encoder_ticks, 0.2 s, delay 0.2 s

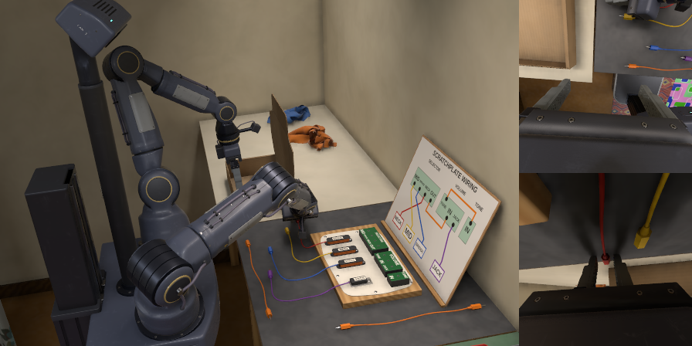R joints -34 89 14 56 14 20 114, 474 357 16, 6 70 -71, -100 8 0, 25. L joints 2 -8 -21 126 -25 51 -11, 289 360 198, 8 0 -100, 0 -100 0, 110. Torso joints 578. Base. Camera 160 -1200 975, 11 89 -44, 98 -17 -8
1665,3055,2208,2680,2204,2274,3342,25,2074,1959,1807,3478,1768,2632,1925,110,578,0,0,2048

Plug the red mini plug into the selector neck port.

1665,3055,2208,2680,2204,2274,3342,0,2074,1959,1807,3478,1767,2632,1926,110,578,0,0,2048
